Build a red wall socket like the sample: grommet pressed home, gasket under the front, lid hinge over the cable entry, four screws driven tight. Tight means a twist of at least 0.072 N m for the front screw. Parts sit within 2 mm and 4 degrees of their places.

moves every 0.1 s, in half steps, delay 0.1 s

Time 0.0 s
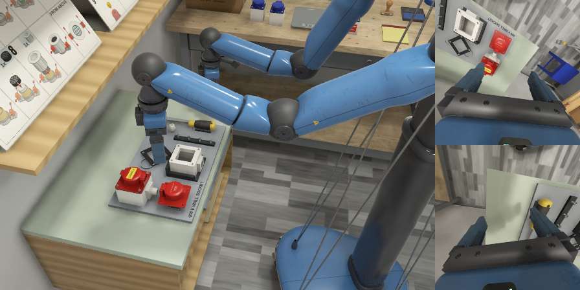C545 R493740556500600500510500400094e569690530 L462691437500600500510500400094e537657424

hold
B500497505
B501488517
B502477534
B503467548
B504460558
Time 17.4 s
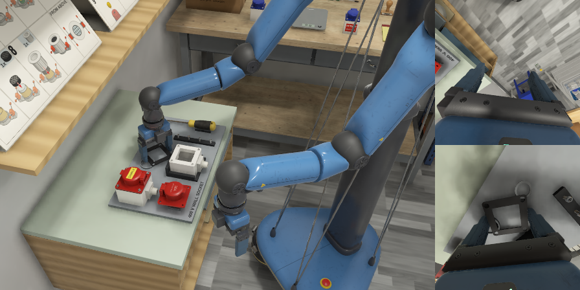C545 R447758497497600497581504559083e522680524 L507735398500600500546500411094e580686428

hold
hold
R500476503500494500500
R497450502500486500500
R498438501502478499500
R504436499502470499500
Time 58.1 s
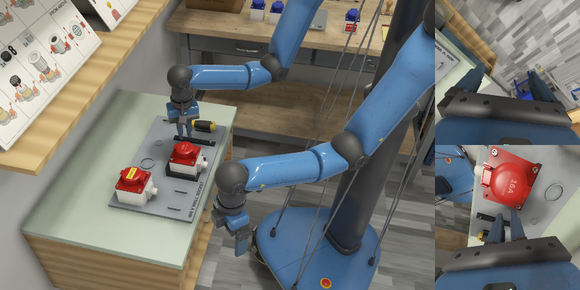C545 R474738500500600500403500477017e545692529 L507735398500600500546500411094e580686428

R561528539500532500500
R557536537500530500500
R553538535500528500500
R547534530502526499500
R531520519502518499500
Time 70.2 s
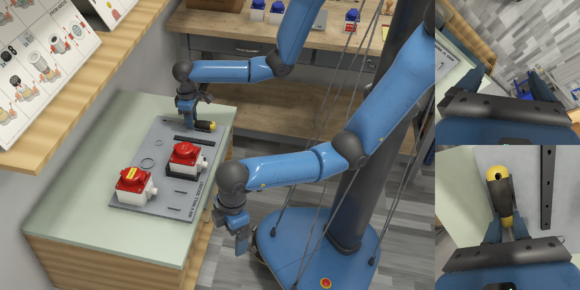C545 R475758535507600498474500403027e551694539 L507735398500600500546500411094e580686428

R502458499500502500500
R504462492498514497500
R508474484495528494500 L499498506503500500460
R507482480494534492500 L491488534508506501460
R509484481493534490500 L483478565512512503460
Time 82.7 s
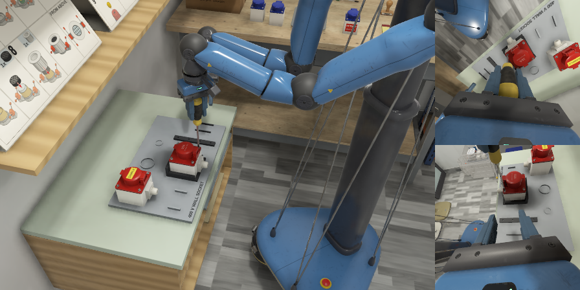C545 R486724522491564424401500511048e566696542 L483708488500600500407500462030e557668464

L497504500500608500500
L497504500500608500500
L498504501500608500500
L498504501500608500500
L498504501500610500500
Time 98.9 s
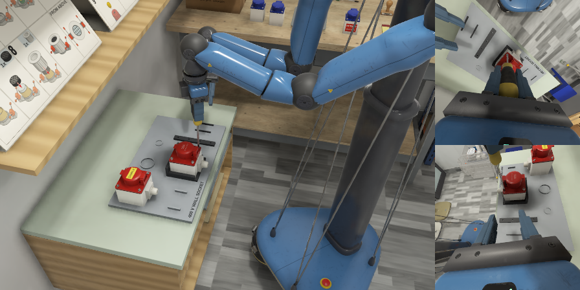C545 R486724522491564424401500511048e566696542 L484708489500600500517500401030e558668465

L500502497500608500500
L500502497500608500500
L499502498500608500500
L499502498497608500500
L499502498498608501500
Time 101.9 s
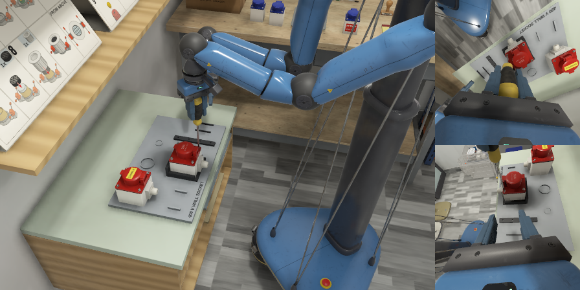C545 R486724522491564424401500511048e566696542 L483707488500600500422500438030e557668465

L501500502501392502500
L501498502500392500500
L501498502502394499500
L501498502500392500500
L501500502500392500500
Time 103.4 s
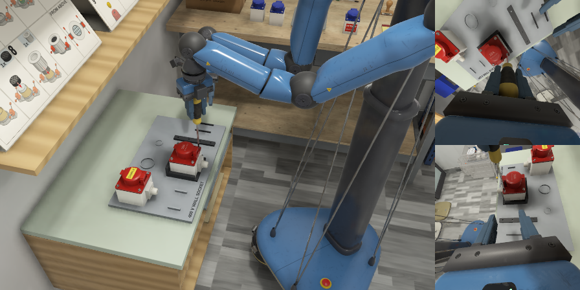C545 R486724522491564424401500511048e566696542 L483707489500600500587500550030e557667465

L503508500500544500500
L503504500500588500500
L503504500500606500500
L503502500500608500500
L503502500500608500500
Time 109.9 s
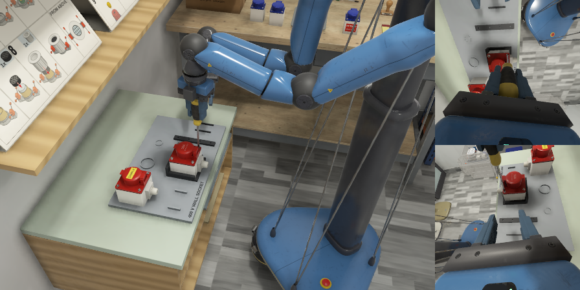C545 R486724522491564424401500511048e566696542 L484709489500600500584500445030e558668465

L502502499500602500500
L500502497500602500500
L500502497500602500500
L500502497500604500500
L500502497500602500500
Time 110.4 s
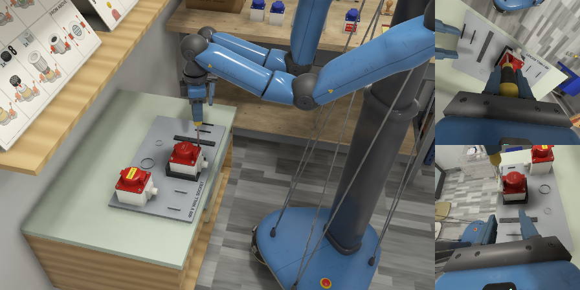C545 R486724522491564424401500511048e566696542 L484709489500600501502501400030e558668464

L499502498500602500500
L499502498498602501500
L499502498498594501500
L500502500500558500500
L500502500500522500500
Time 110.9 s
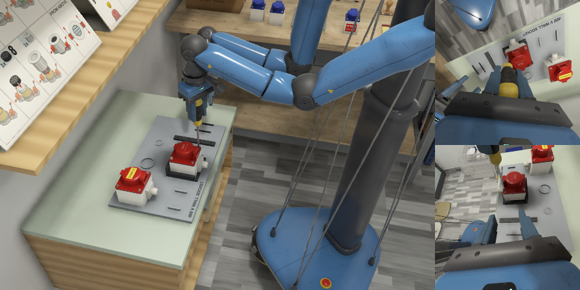C545 R486724522491564424401500511048e566696542 L484709488500600501423500436030e558668464

hold
hold
L500502500500528500500
L500502500500552500500
L500502500500540500500
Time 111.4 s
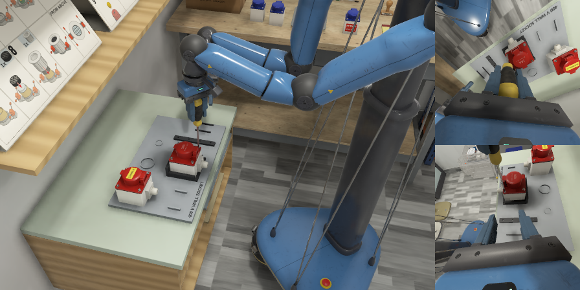C545 R486724522491564424401500511048e566696542 L483709488500600501413500451030e558668464

hold
hold
hold
L500502500500546500500
L498502501500582500500
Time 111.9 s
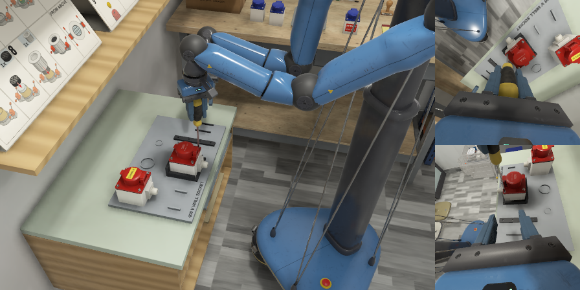C545 R486724522491564424401500511048e566696542 L483709488500600501406500466030e558668464

L498502501500560500500
hold
hold
L500502500500502500500
hold
L500502500500506500500
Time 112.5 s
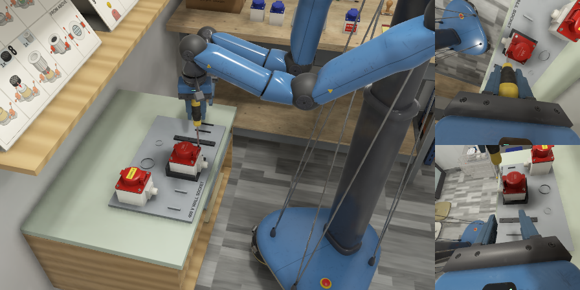C545 R486724522491564424401500511048e566696542 L483709488500600501400500501030e557668464

L500502500500536500500
L498502501500568500500
L498502501500582500500
L498502501500586500500
L500502503500586500500
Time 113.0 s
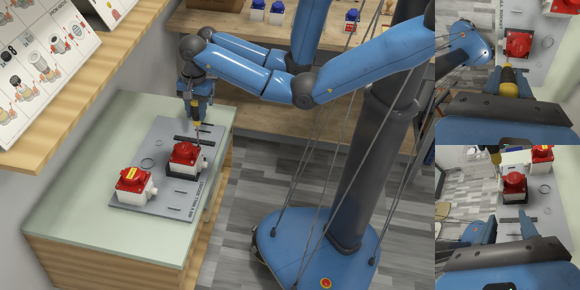C545 R486724522491564424401500511048e566696542 L483709488500600500409500541030e557668464

L500502503498580501500
L501502502501552502500
hold
hold
hold
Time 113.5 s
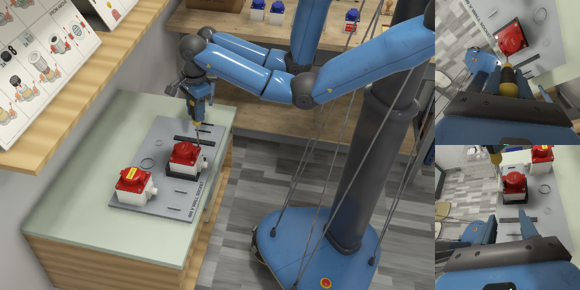C545 R486724522491564424401500511048e566696542 L483709488500600500443499582030e557668464

L500496500499498498500
L498486501499490498500
L485466503500478500500
L473452507500468500500
L464462509500466500500
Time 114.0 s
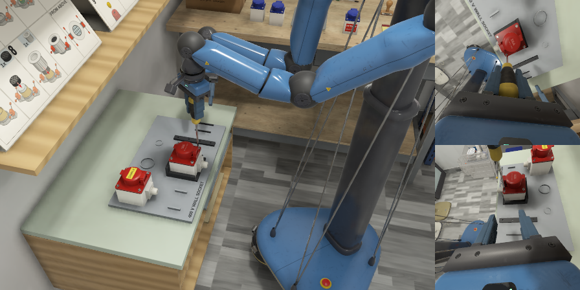C545 R485724522492564424401500511048e566696542 L481705489500600500436500577030e555666465

L462482508500466500500
L462496508500466500500
L460506510500466500500
L463520510500466500500
L469528508501460502500
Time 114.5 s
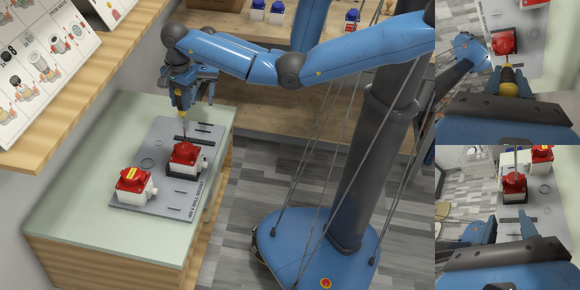C545 R486724522491564424401500511048e566696542 L471701491501600500414501552030e546653468

L482520506500434503500
L497506502498408501500
L503500500500396500500
L504498499500392500500
L504498499500392500500
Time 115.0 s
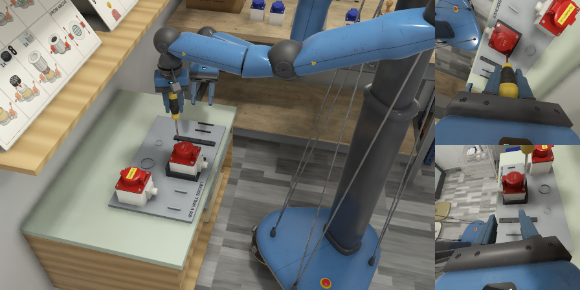C545 R486724522492564424401500511048e566696542 L466705493500600500401500484030e543646469

L503500500500394500500
L501500502500392500500
L501498502500392500500
L501498502500392500500
L501498502500392500500
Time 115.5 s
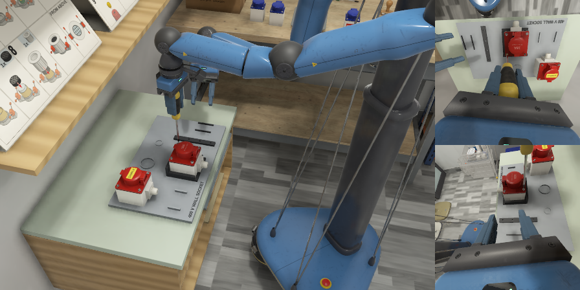C545 R485724522492564424401500511048e566696542 L467706493500600500464500407030e543647469

L500498503500394500500
L500498503500394500500
L501498502501392502500
L501500502501392502500
L498500501500392500500
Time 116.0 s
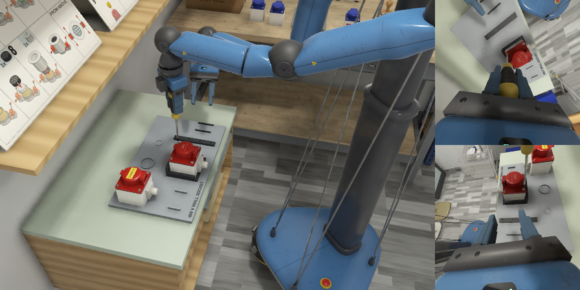C545 R486724522491564424401500511048e566696542 L467705493500600500553500415030e543647469

L498498501500392500500
L498498501500392500500
L500500500502394499500
L499498498500398500500
L499498498500408500500
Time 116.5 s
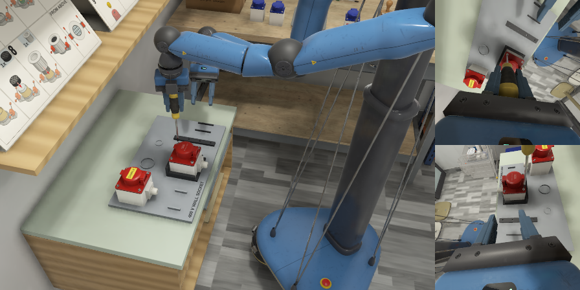C545 R486724522491564424401500511048e566696542 L466705494500600500599500513030e543646469

L500498500500442500500
L500500500500474500500
L500500500500490500500
hold
hold
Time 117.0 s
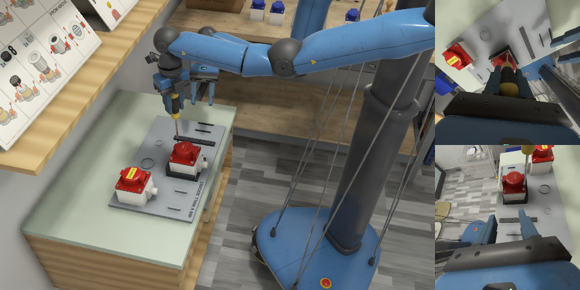C545 R486724522491564424401500511048e566696542 L466705493500600500582500558030e542645469

L501498502500500500500
hold
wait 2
L501504502
L501510502
L501514502
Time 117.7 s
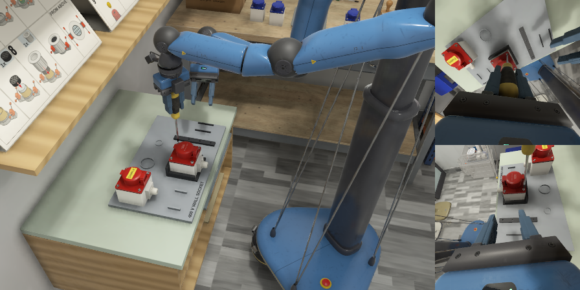C545 R486724522491564424401500511048e566696542 L466706494500600500582500558030e542645469

L501512502500508500500
L503506500500546500500
L503506500501586502500
L503506500500604500500
L502504499500608500500
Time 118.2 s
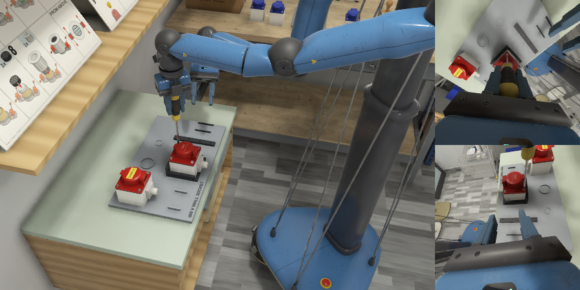C545 R486724522491564424401500511048e566696542 L467708494500600500596500527030e543646469

L502504499502610499500
L502504499502610499500
L502504499500608500500
L502504499501608502500
L502504499503610500500
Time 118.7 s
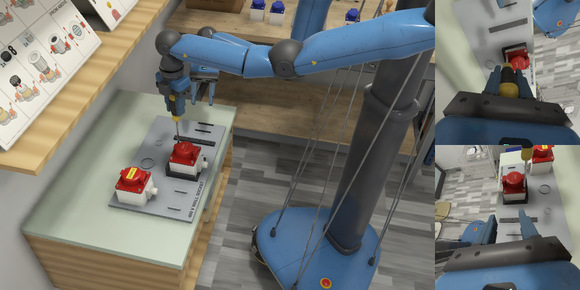C545 R486724522491564424401500511048e566696542 L467708494500600500572500431030e543646469

L500504497502610499500
L499504498500608500500
L500504500500608500500
L500504500500610500500
L499504498502608499500
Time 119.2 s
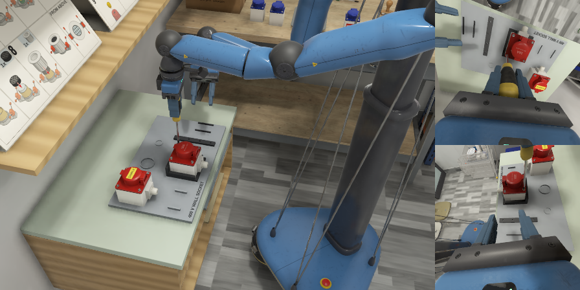C545 R486724522491564424401500511048e566696542 L467708493500600500477500403030e543647469

L499504498502608499500
L500504500502610499500
L498504501500610500500
L498504501500610500500
L498504501500608500500
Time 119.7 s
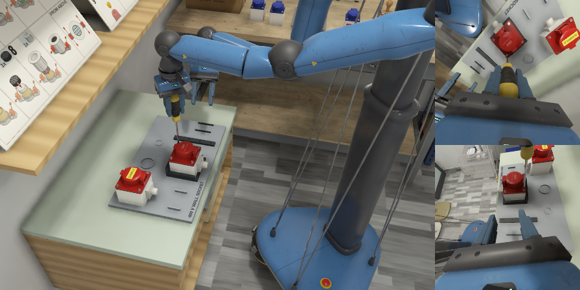C545 R486724522491564424401500511048e566696542 L466708493500600500404500471030e543646469

L498504501500608500500
L500504503500608500500
L500504503500608500500
L500504503502610499500
L501504502502602499500
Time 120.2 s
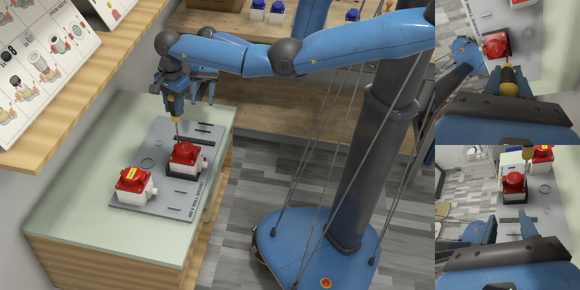C545 R486724522491564424401500511048e566696542 L466708493500600500426500568030e542645469

L501504502500562500500
L500504500500522500500
hold
hold
L500498500
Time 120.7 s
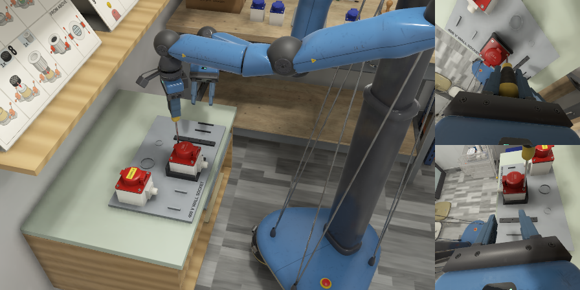C545 R486724522491564424401500511048e566696542 L466708493500600500467500595030e542644469

L502492499500492500500
L502490499500452500500
L502496499500412500500
L503498498500396500500
L503498498500392500500
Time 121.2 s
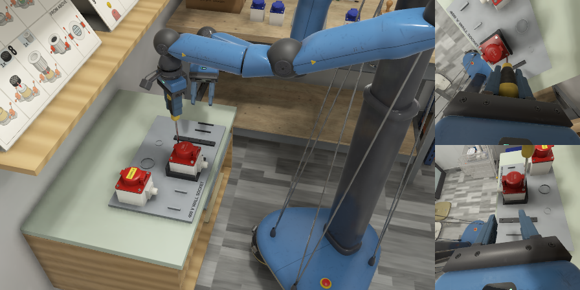C545 R485724522492564424401500511048e566696542 L466707493500600500437500577030e542646469

L502498499500392500500
L502500499500392500500
L502500499500392500500
L503500500500394500500
L503498500500392500500
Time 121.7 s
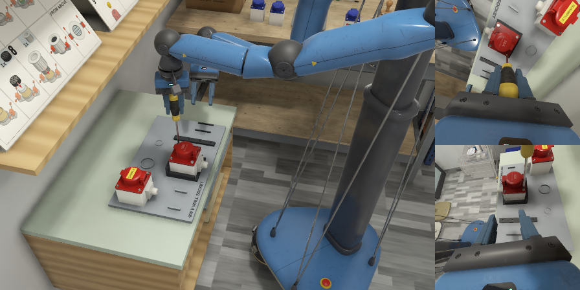C545 R485724522491564424401500511048e566696542 L466707493500600500401500485030e543647469

L503498500500392500500
L503498500500392500500
L504498502500392500500
L502498503500392500500
L501498502500392500500
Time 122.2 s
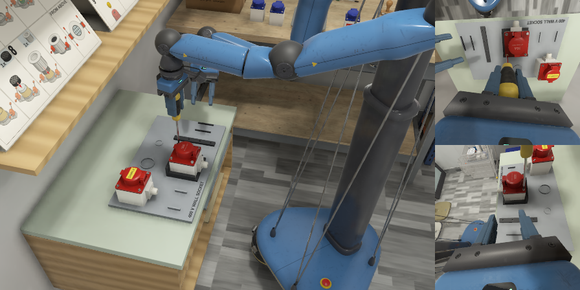C545 R486724522491564424401500511048e566696542 L467707493500600500463500407030e543647469

L501498502501392502500
L501500502501392502500
L501500502500392500500
L500498503502392499500
L498498501500392500500
